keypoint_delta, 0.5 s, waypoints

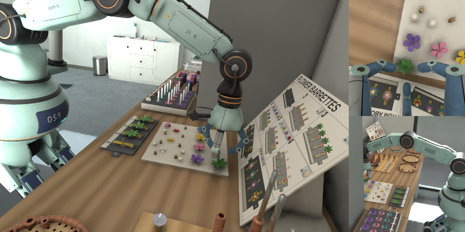R 157 333 510, 0 100 0, 45 0 89, 48, tips 0 -32 133, 28 16 133, -28 16 133. Base. Camera 383, 3 41 91, 100 -8 0

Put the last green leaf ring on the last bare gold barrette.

R499531501500500500503500499t500501500i501499500m500500500
